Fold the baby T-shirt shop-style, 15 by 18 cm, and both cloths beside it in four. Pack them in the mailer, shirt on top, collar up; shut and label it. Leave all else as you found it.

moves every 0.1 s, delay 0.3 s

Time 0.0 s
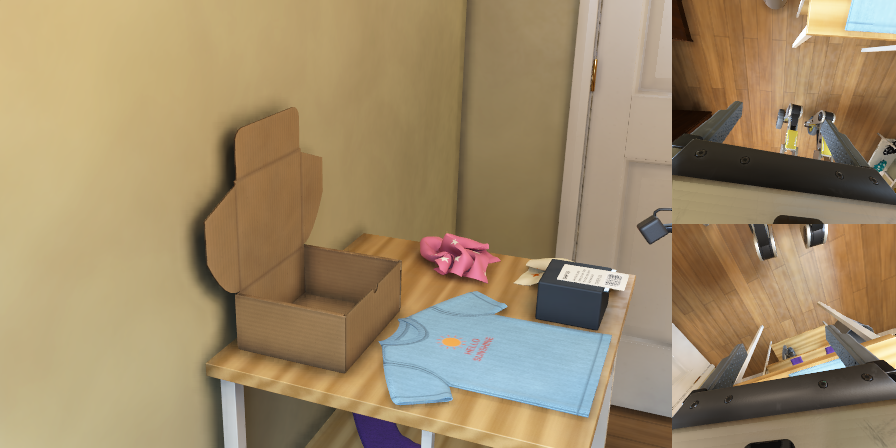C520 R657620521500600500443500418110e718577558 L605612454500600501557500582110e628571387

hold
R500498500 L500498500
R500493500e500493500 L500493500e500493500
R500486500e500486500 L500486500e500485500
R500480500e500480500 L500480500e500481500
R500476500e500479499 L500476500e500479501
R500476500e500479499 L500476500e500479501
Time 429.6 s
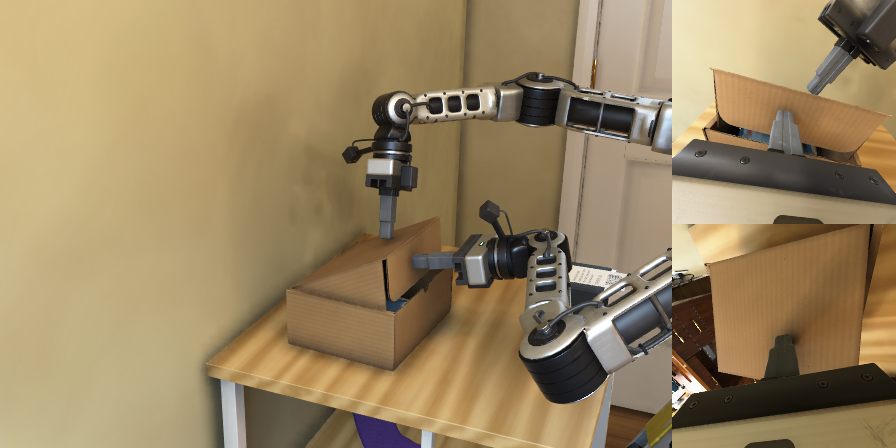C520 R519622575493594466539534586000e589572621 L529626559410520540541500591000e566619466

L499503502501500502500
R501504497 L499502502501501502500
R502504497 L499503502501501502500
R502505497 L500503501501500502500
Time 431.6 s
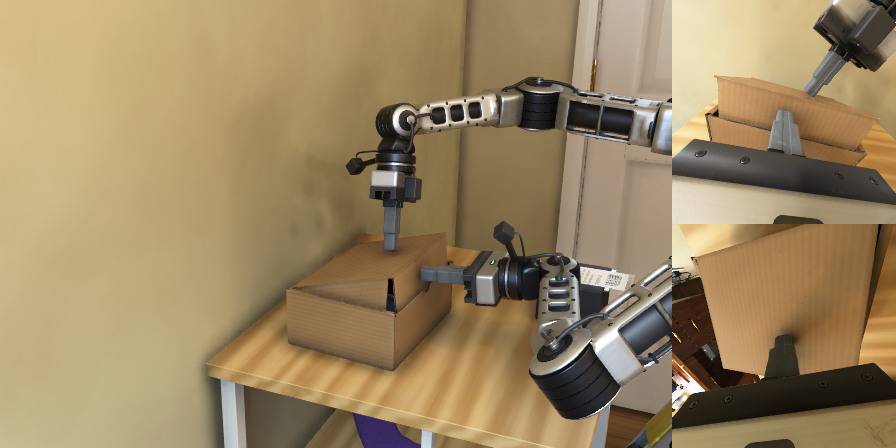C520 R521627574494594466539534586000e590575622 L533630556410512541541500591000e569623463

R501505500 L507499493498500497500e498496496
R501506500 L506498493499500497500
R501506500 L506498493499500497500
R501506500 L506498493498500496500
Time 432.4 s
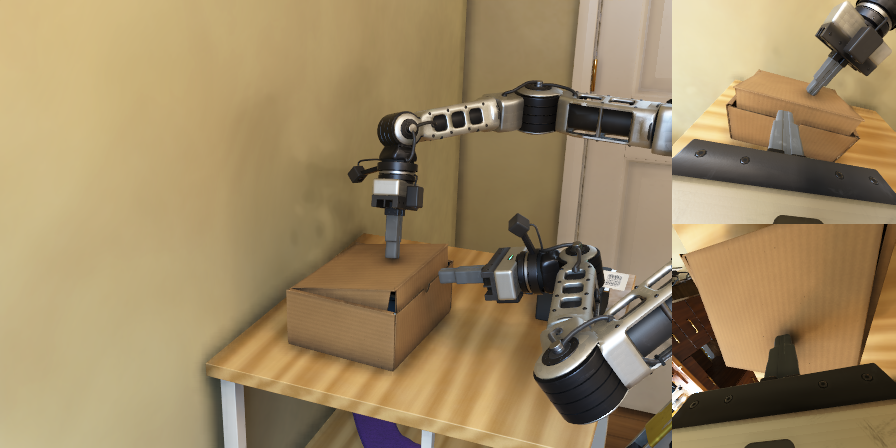C520 R522631573494594465539534585000e590576623 L540628550411523540542500591000e569622459

R500505500 L502498497499499497500
L501499498499500498500
hold
hold
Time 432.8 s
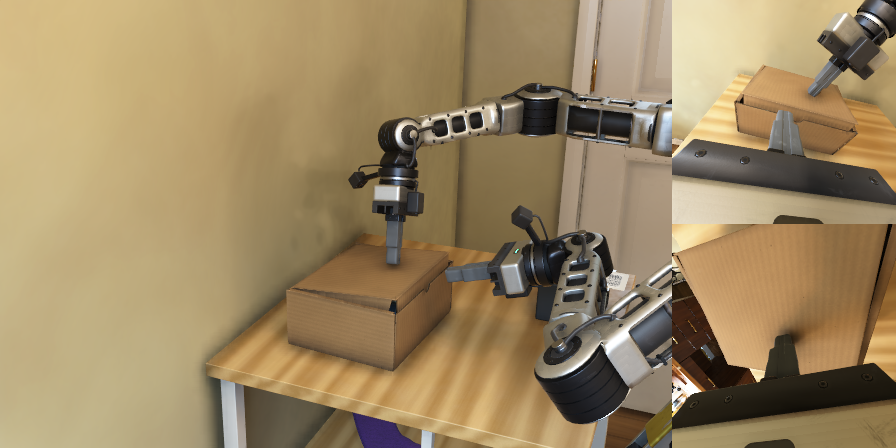C520 R522633573494594465539534585000e590578623 L542627547413529539541500591000e569620457

L500500501
hold
R500502500
R500503500
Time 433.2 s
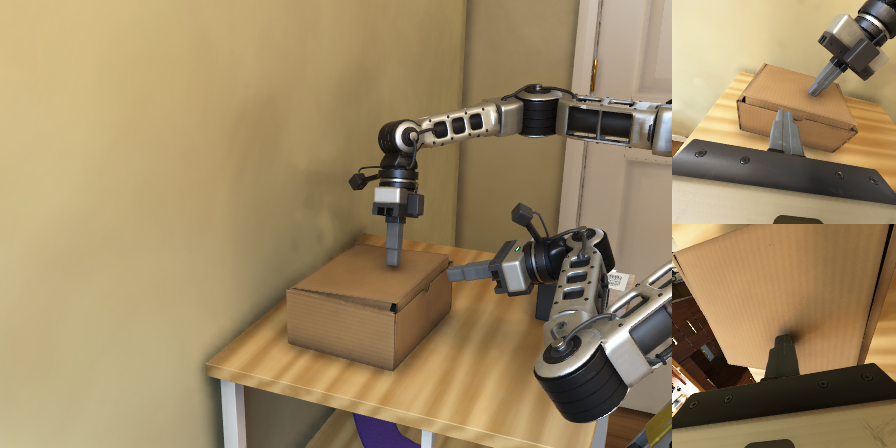C520 R522634573494594465539534585000e590578623 L542626546413531539541500591000e569620457

R500505500
R500505500
R499505500
R499505501
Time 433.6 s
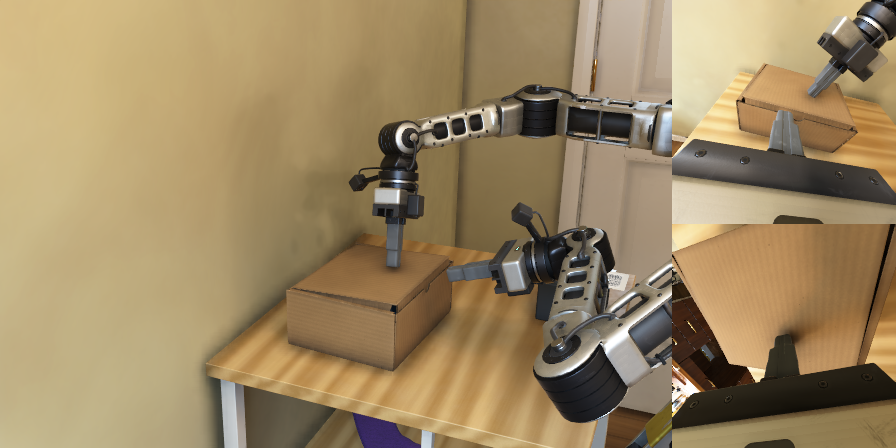C520 R522635573494594465539534585000e590578623 L542626547413531539541500591000e569620457

R499504501
R500503500
R500502500
R500501500
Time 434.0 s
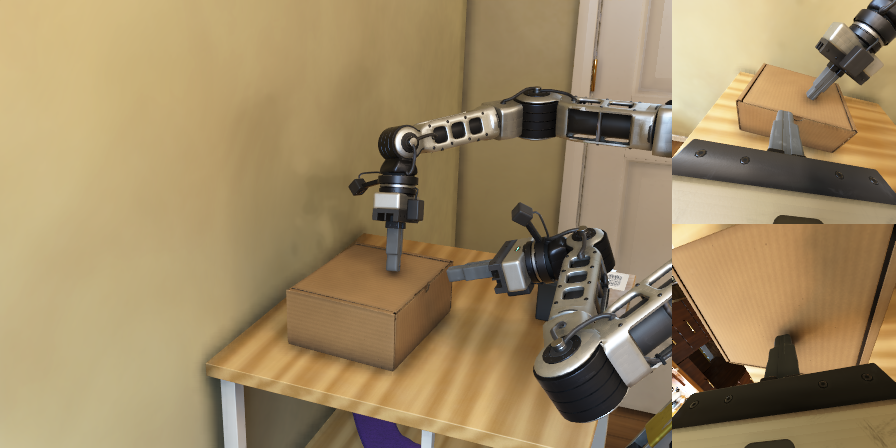C520 R522637573494594465539534586000e590579623 L542626547413531539541500591000e569620457

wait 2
R500499500
R500497500
R500495500
R500492499
R500492499
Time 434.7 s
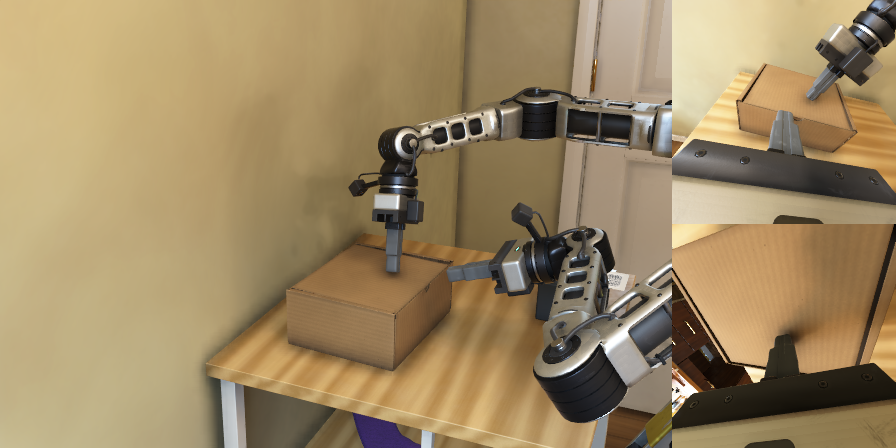C520 R522637573494594466539534586000e590579623 L542626547413531539541500591000e569620457

R499492500
R499493500
R499493500
R498493500
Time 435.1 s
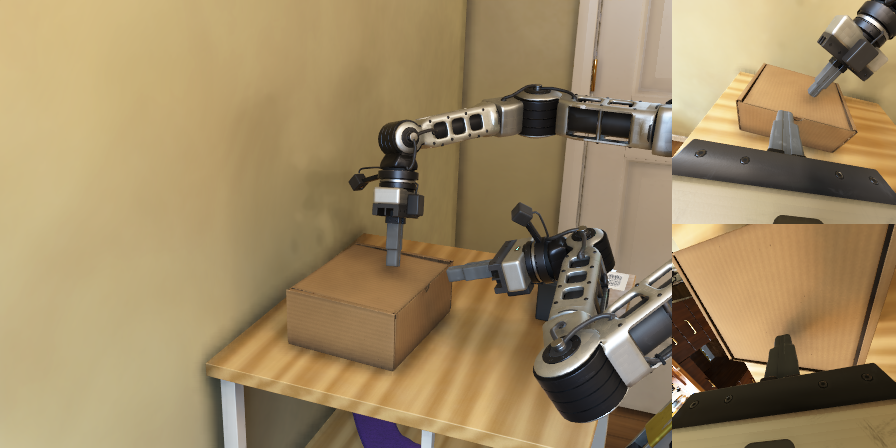C520 R522634573494594466539534585000e590578623 L542626547413531539541500591000e569620457

R498493499
R498494499
R498496500
R499498500
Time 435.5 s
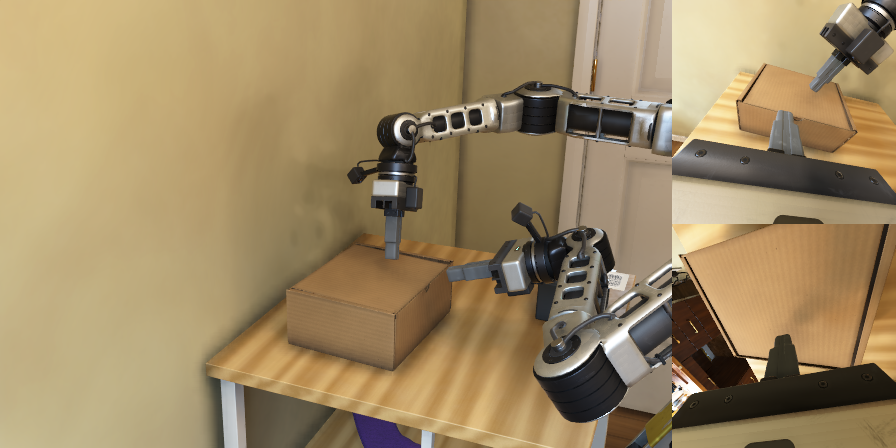C520 R521631573494594465539534585000e590577623 L542626547413531539541500591000e569620457

hold
hold
hold
L503500502499503502500
L506500504497506504510
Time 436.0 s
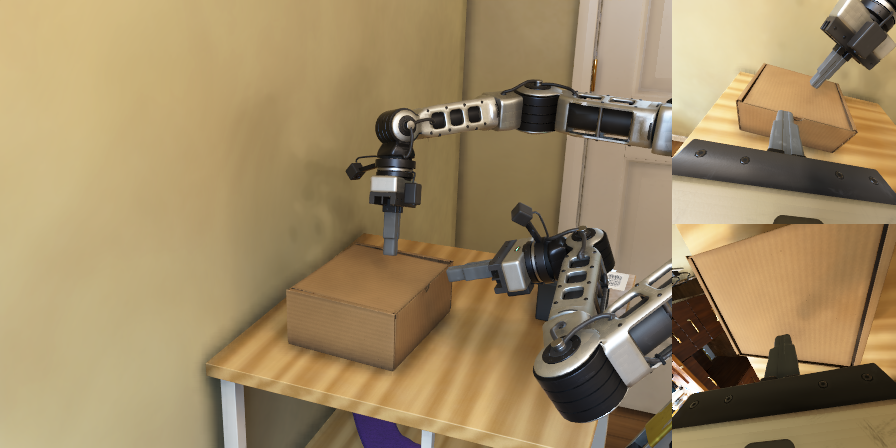C520 R521629573494594466539534585000e590576622 L542626547413531539541500591000e569620457

L509500506495509506506
L512500509493511507507e496492496
L513501509492512507500e495491496
L513501508493513507506e497492494
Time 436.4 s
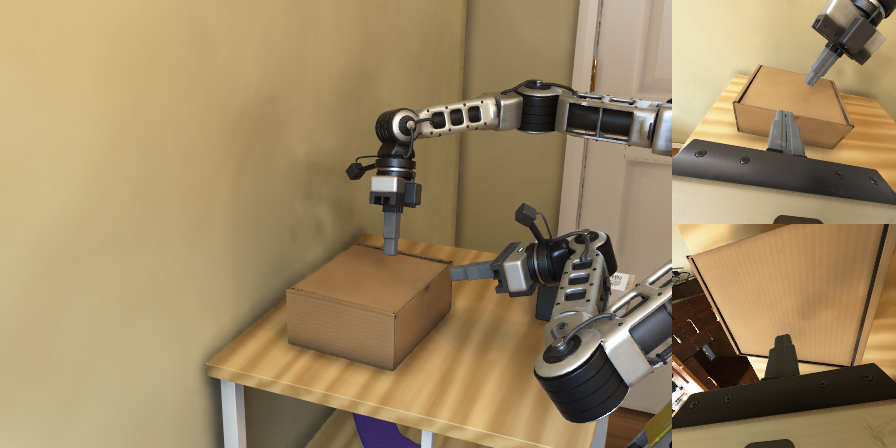C520 R521629573494594466539534585000e590576622 L544626548415529543547505588007e569620457

L514501508493513507500e498493493
L514501508493513508500e498492495
L514501508492513508500
L514502507492513508503
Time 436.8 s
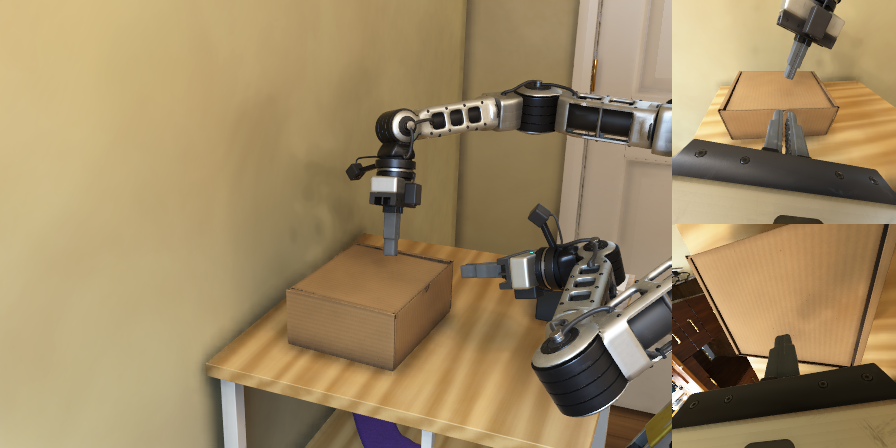C520 R521629573494594466539534585000e590576622 L550627552421525556561520577006e567617454

L514502506493512507500
L514502506493512507500
L515502505493513508500
L515502505494513509504
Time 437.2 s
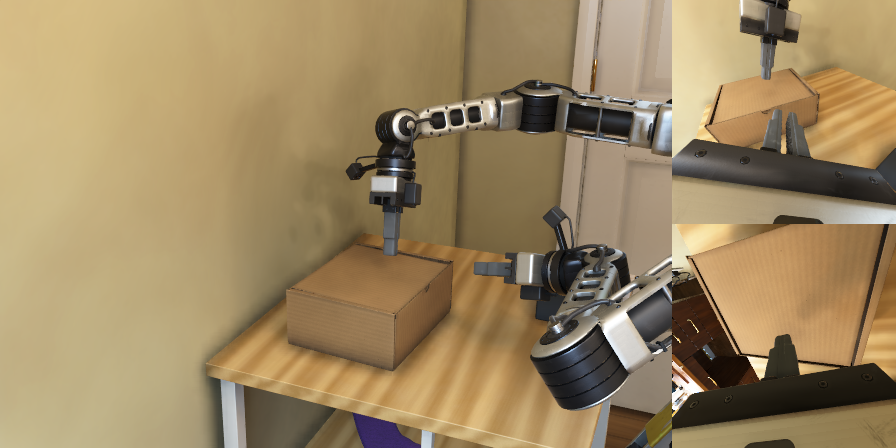C520 R521629573494594466539534585000e590576622 L556627555430524567571537560008e566613452

L515502504495512509500
L515502504496512510500e498491495
L515501504497513511500
L515502504497512510503
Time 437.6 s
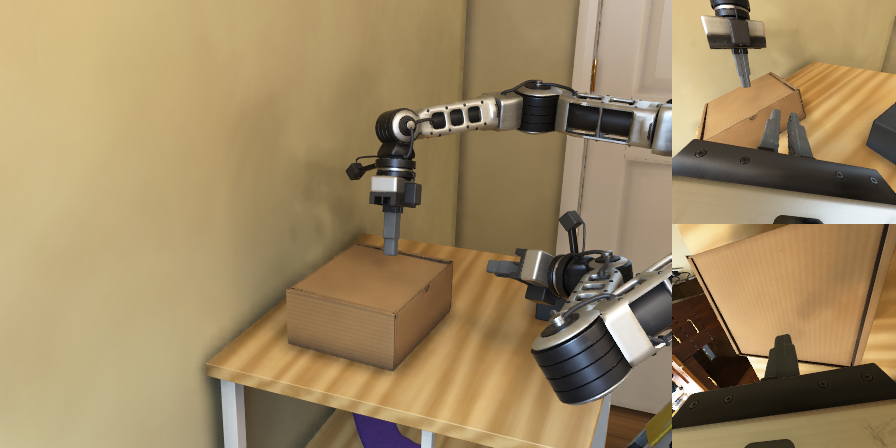C520 R521629573494594466539534585000e590576622 L563628557441523577575551542012e565610450

L515503503496512510500
L515503502497512511500
L516503502497512511500
L516503501497513510503
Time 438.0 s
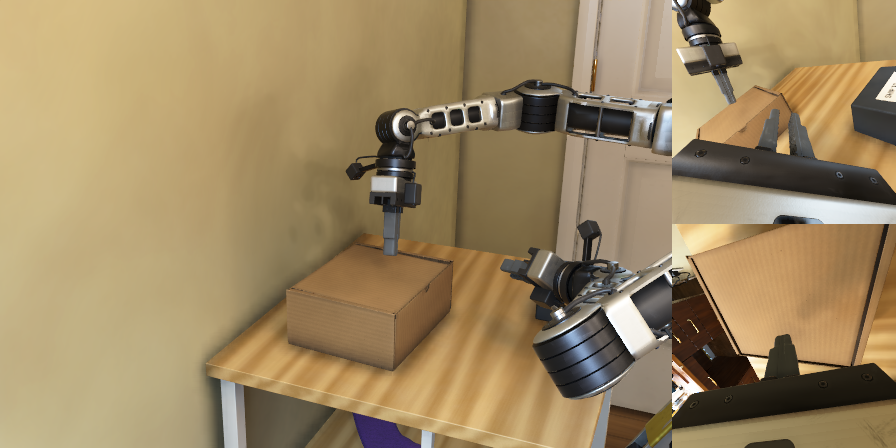C520 R521629573494594466539534585000e590576622 L570629559453519586572565525015e565607448

L516503501497513510500
L517504501497512511500
L518505501497512511500e496492501
L517505501497512510503e496492501
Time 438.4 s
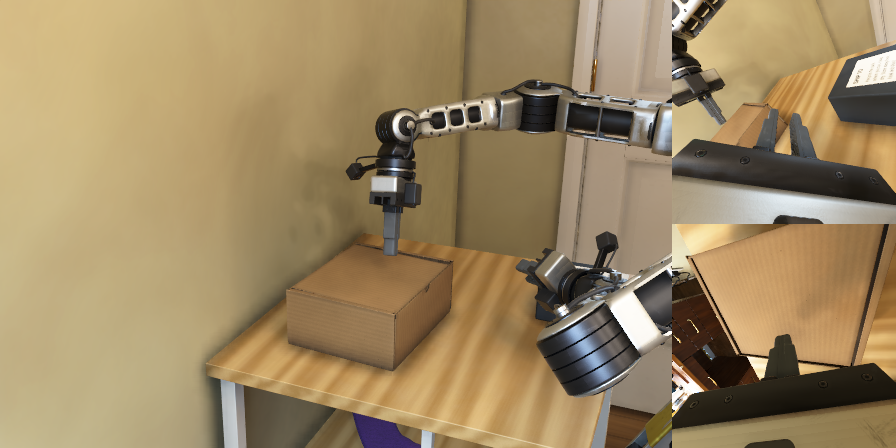C520 R521629573494594465539534585000e590576622 L576630560467516593563577509018e565605445

L517504501498512510500
L517504500501512511500
L518504500503513511500
L518505499503513510500
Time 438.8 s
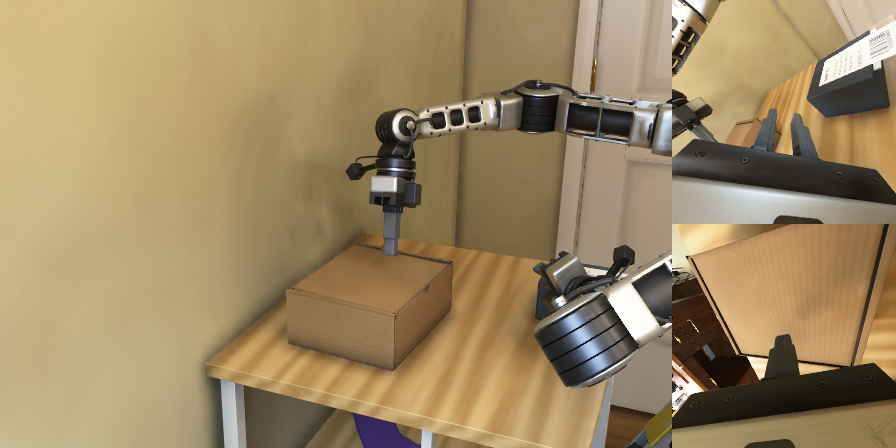C520 R521629573494594466539534585000e590576622 L584632560482516597550586495021e565602445

L518505498503512510500
L519506498503512510504e505507497
L520507499503512510500e503507499
L520508499503513510500e502506501
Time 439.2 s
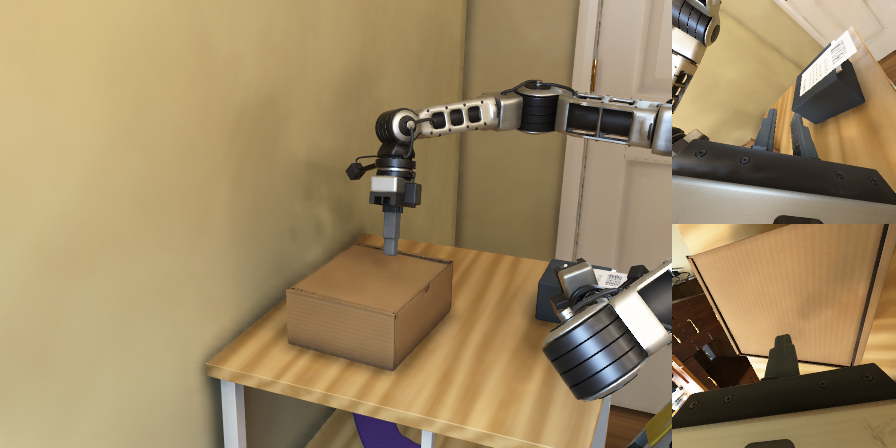C520 R521629573494594465539534585000e590576622 L592634560498511599534594490021e566604443

L521508500504513511500e499505505
L523509501504512510500e494502512
L527511504504513509500
L528512507505513508500
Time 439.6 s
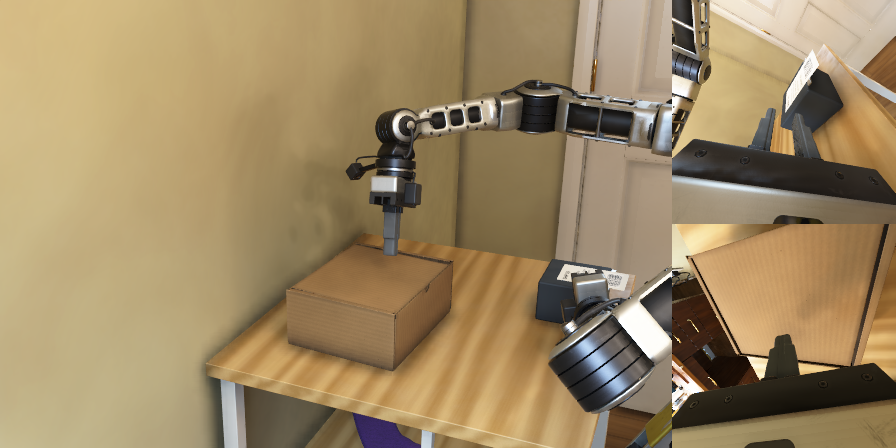C520 R521629573494594466539534585000e590576622 L601638559515508598516598490025e568607442

L524510508505511506500
L518507507503508504500
L510504504501504502500
hold
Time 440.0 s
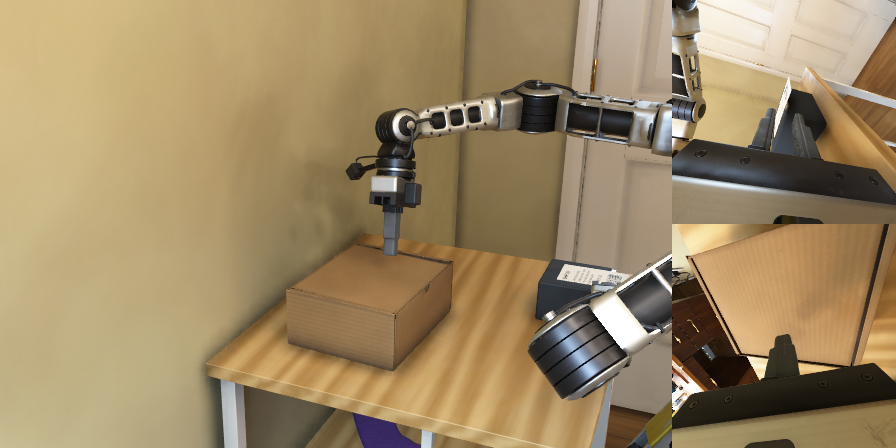C520 R521629573494594466539534585000e590576622 L612643562533504594502600495025e565609451

hold
L500500500
hold
L502500503
L503499506501500500500
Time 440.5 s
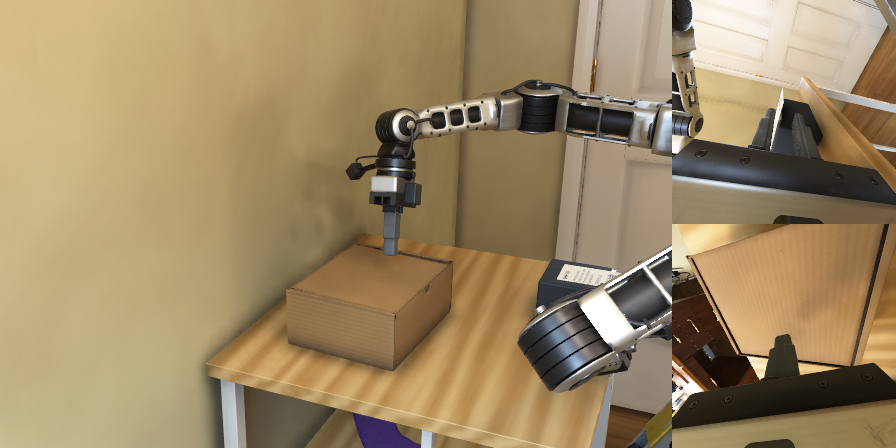C520 R521629573494594466539534585000e590576622 L616644563538503593499600497025e563610456

L504499510
L505499513
L507499514501500500500
L506499514501500500497
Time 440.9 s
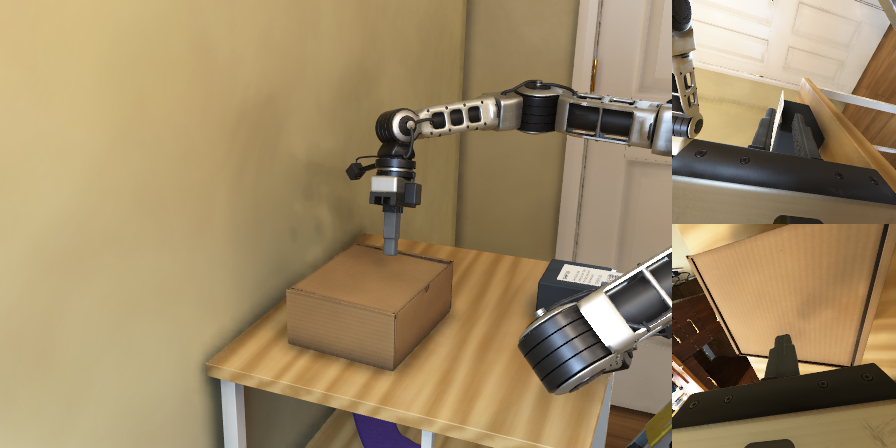C520 R521629573494594466539534585000e590576622 L617644565538503593499600498025e563611457

L506500513
L506500513
L506500514
L506500514
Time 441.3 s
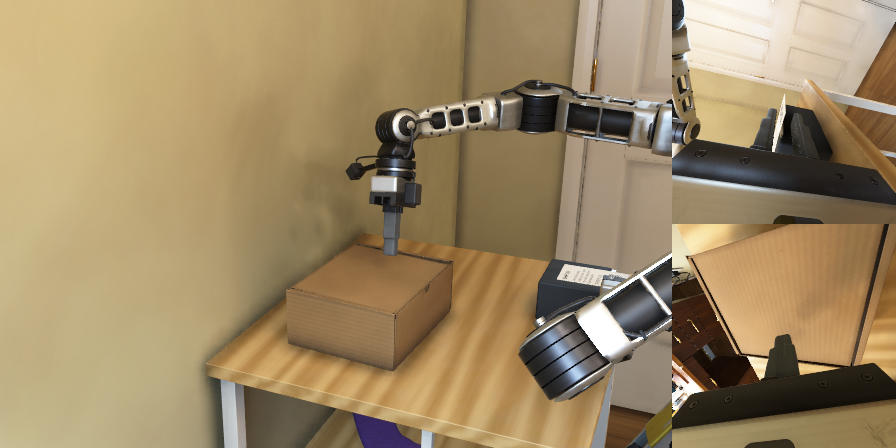C520 R521629573494594466539534585000e590576622 L619644571538502593499600499022e565616462

L505500511
L503500507
L501500504
L500500501
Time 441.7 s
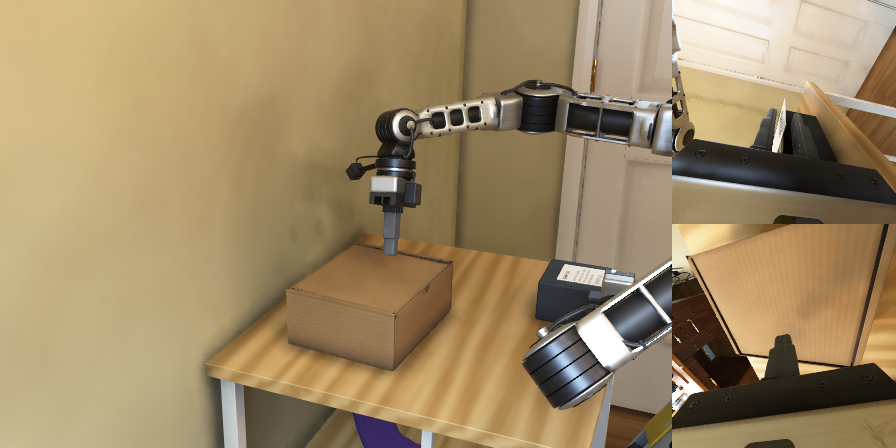C520 R521629573494594466539534585000e590576622 L622644577538502593499600499022e567621466

hold
L500500500500500500490
L500500500
hold
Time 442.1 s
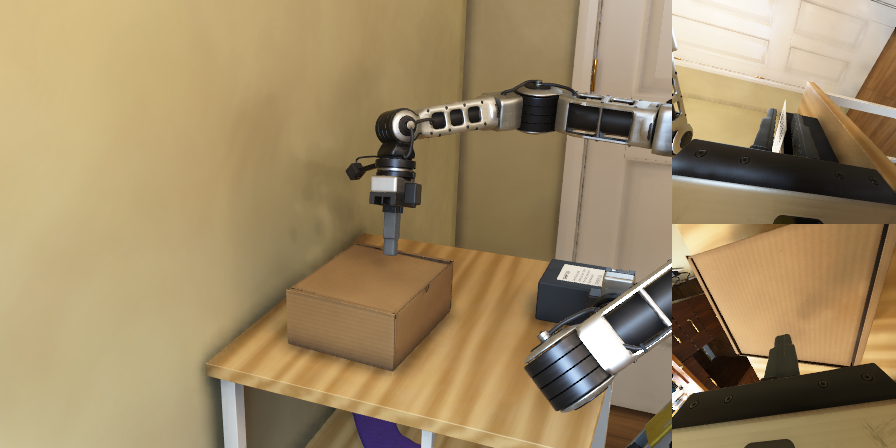C520 R521629573494594466539534585000e590576622 L623644578538502593499600498022e568623467

hold
L500500500500500500488
hold
hold
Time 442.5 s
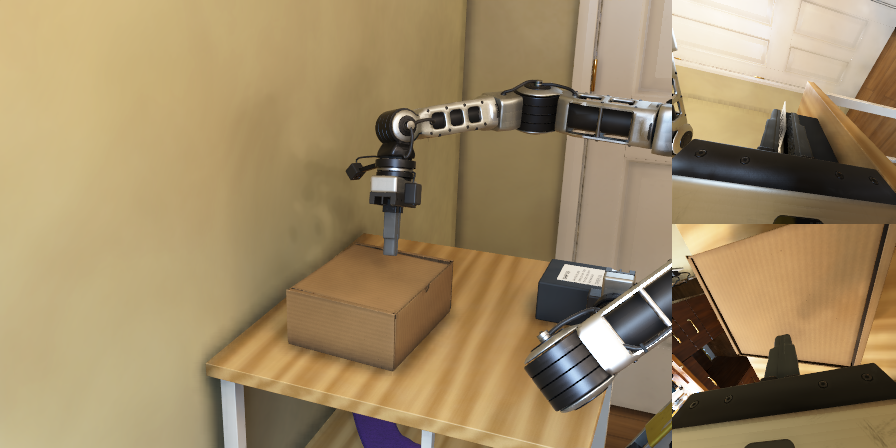C520 R521629573494594466539534585000e590576622 L623644578538502593499600499012e568623467

hold
hold
hold
L500500500499500499500
L500499500499500498500
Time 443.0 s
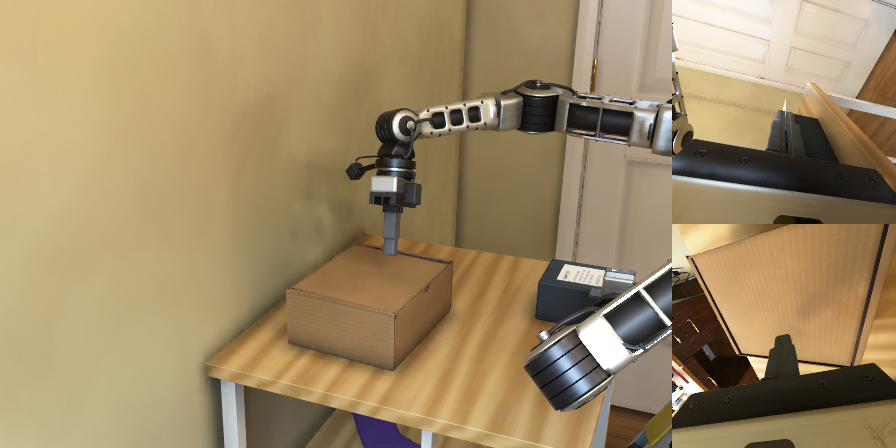C520 R521629573494594466539534585000e590576622 L623643578538501593499600499000e568623467

L500499500498500498500
L499498500498500497500
L499497500498500496500
L499497500499500497500
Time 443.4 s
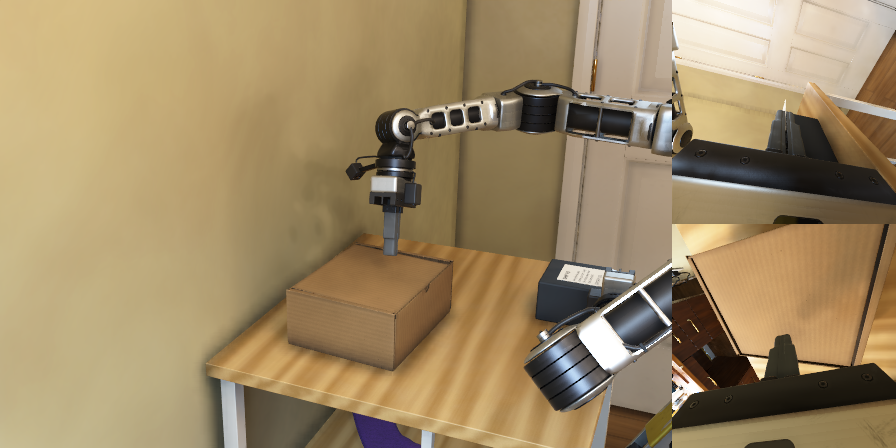C520 R521629573494594466539534585000e590576622 L623643578538501593501600498000e568623467

L500497500499500497500
hold
hold
hold
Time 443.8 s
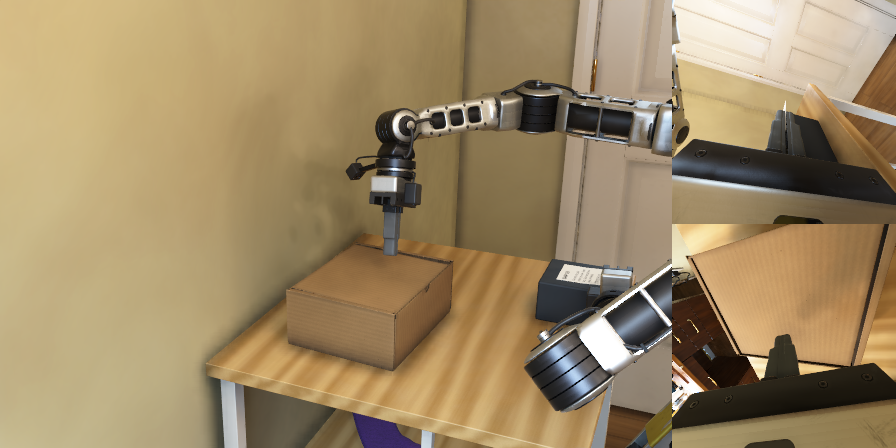C520 R521629573494594466539534585000e590576622 L622642578538502592505600496000e568623467

L500497500499500498500
L499494500498500495500
L499491501497500493500
L498489501496500492500
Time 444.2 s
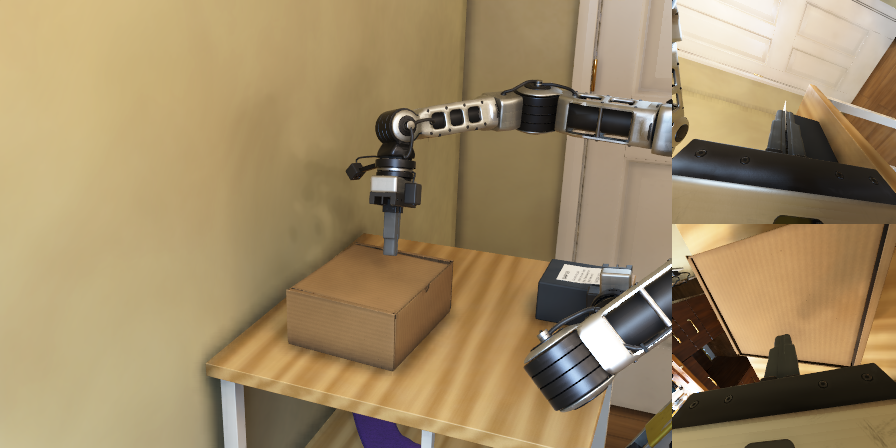C520 R521629573494594466539534585000e590576622 L622642578538502592507600495000e568623467

L497488501497500493500
L496488502498500495500
L495488503498500495500
L494489503498500495500
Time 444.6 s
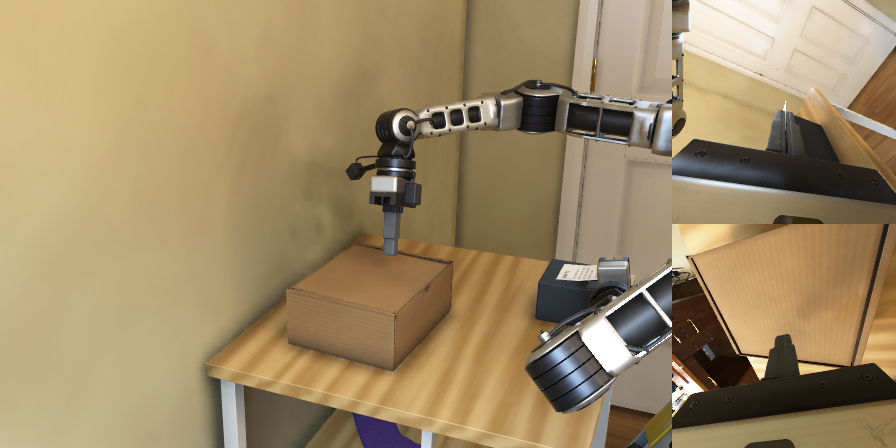C520 R521629573494594466539534585000e590576622 L622638579538502592517598491000e568623465

L494489503498500495500
L494490503498500496500
L494490503498500497500
L493490503499500497500
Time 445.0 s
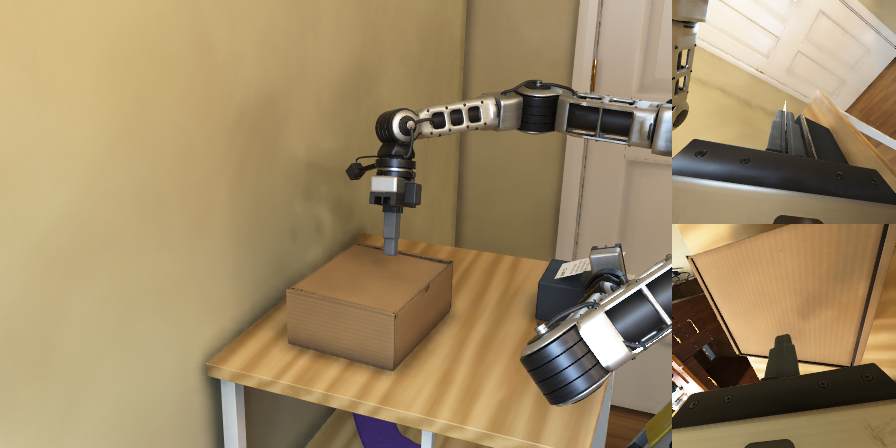C520 R521629573494594466539534585000e590576622 L620633580538502592524596487000e566620466

L492490504499500497500
L492491504499500498500
L492490504499500498500
L492491503499500498500
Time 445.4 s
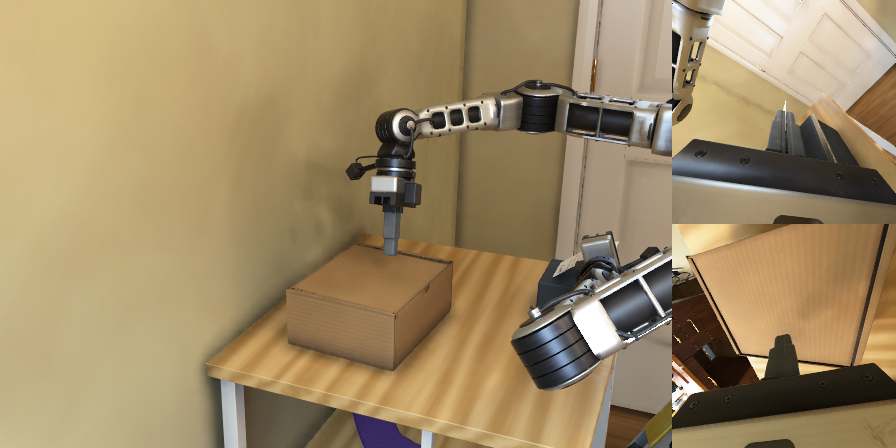C520 R521629573494594466539534585000e590576622 L617628581539503592530594485000e564616467

L492491503
L491491504500499500500
L491491504501498501500
L492492503
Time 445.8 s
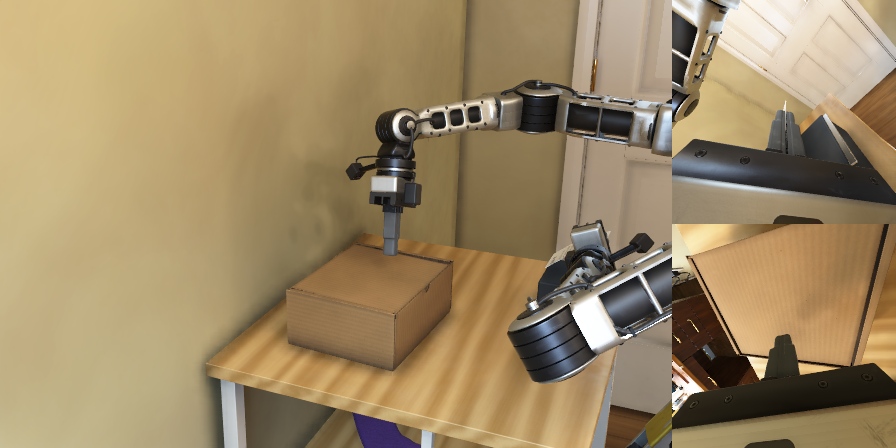C520 R521629573494594466539534585000e590576622 L613624583539503592533593483000e562614467

L491492503500499501500
L491492503500498501500
L493493503501499501500
L495496502
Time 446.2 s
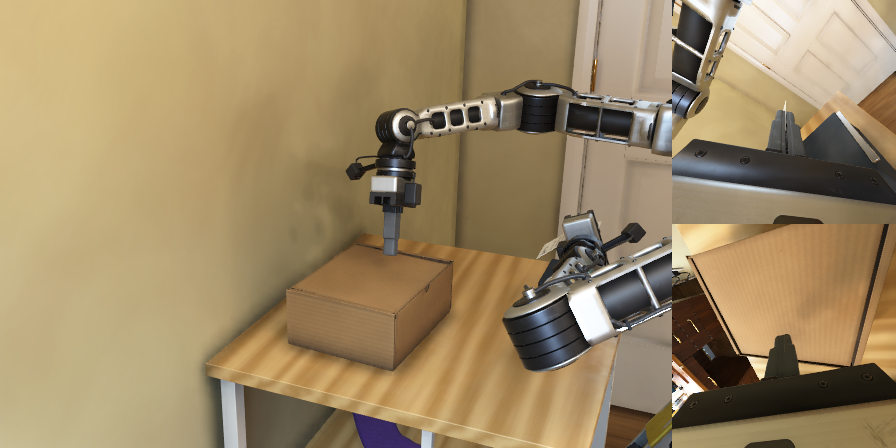C520 R521629573494594466539534585000e590576622 L610620584537502593532593484000e561610468

L496498501500499501500
hold
L501500500500500500500
hold
